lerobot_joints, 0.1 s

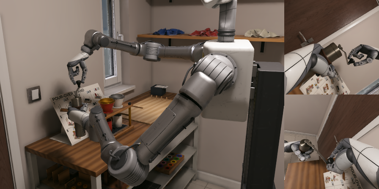R joints 77 41 -54 87 76 -72 21, 753 -67 1257, -9 1 -100, 76 64 -6, 11, tips 15 32 134, 17 71 136, 7 47 72, -11 45 63. L joints 33 31 -39 100 138 17 -5, 715 0 1163, 34 -92 17, -93 -36 -10, 0, tips 18 -41 121, 22 -45 100, 6 -33 92, -9 -28 80. Torso joints 893. Base. Camera 35 1105 1564, 30 -91 -27, -95 -31 -1
{"right_j1.pos": 77.1, "right_j2.pos": 40.7, "right_j3.pos": -53.5, "right_j4.pos": 87.3, "right_j5.pos": 76.2, "right_j6.pos": -72.2, "right_j7.pos": 21.0, "right_grip.pos": 10, "right_thumb_x.pos": 15.5, "right_thumb_y.pos": 32.0, "right_thumb_z.pos": 134.3, "right_index_x.pos": 17.1, "right_index_y.pos": 70.5, "right_index_z.pos": 135.9, "right_middle_x.pos": 7.1, "right_middle_y.pos": 47.5, "right_middle_z.pos": 71.8, "right_ring_x.pos": -10.7, "right_ring_y.pos": 44.7, "right_ring_z.pos": 62.9, "left_j1.pos": 33.0, "left_j2.pos": 30.9, "left_j3.pos": -39.4, "left_j4.pos": 100.0, "left_j5.pos": 138.0, "left_j6.pos": 17.5, "left_j7.pos": -4.6, "left_grip.pos": 0, "left_thumb_x.pos": 18.2, "left_thumb_y.pos": -41.0, "left_thumb_z.pos": 121.1, "left_index_x.pos": 22.2, "left_index_y.pos": -45.5, "left_index_z.pos": 99.6, "left_middle_x.pos": 5.7, "left_middle_y.pos": -33.1, "left_middle_z.pos": 91.7, "left_ring_x.pos": -8.9, "left_ring_y.pos": -27.8, "left_ring_z.pos": 80.4, "t1.pos": 893.0, "forward.pos": 0.0, "left.pos": 0.0, "turn_left.pos": 0.0}

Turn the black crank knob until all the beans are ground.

{"right_j1.pos": 77.1, "right_j2.pos": 40.7, "right_j3.pos": -53.5, "right_j4.pos": 87.3, "right_j5.pos": 76.2, "right_j6.pos": -72.2, "right_j7.pos": 21.1, "right_grip.pos": 14, "right_thumb_x.pos": 15.0, "right_thumb_y.pos": 29.0, "right_thumb_z.pos": 134.3, "right_index_x.pos": 17.1, "right_index_y.pos": 73.6, "right_index_z.pos": 135.8, "right_middle_x.pos": 7.1, "right_middle_y.pos": 47.5, "right_middle_z.pos": 72.0, "right_ring_x.pos": -10.6, "right_ring_y.pos": 44.7, "right_ring_z.pos": 63.0, "left_j1.pos": 33.3, "left_j2.pos": 31.3, "left_j3.pos": -39.8, "left_j4.pos": 100.2, "left_j5.pos": 138.6, "left_j6.pos": 17.9, "left_j7.pos": -4.9, "left_grip.pos": 0, "left_thumb_x.pos": 27.2, "left_thumb_y.pos": -85.5, "left_thumb_z.pos": 98.6, "left_index_x.pos": 21.6, "left_index_y.pos": -47.5, "left_index_z.pos": 56.6, "left_middle_x.pos": 5.2, "left_middle_y.pos": -43.6, "left_middle_z.pos": 56.9, "left_ring_x.pos": -7.6, "left_ring_y.pos": -44.7, "left_ring_z.pos": 50.8, "t1.pos": 893.1, "forward.pos": 0.0, "left.pos": 0.1, "turn_left.pos": 0.0}
